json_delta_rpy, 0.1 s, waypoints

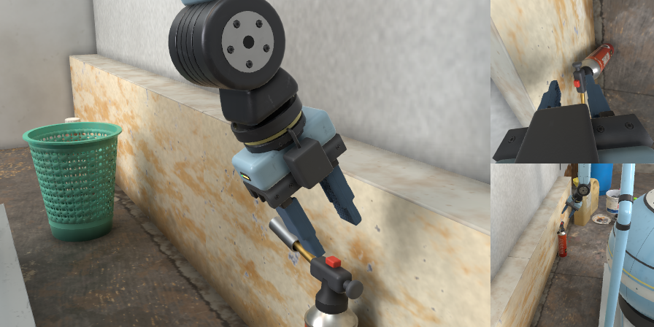R 526 548 331, 4 50 -86, 1 -86 -50, 42. Camera 968 226 557, -86 43 -28, 45 89 -1

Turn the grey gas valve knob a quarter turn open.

{"arm": {"position": {"x": 5.7, "y": 3.2, "z": -8.9}, "rotation": {"roll": -2.6, "pitch": -3.8, "yaw": -0.5}}}
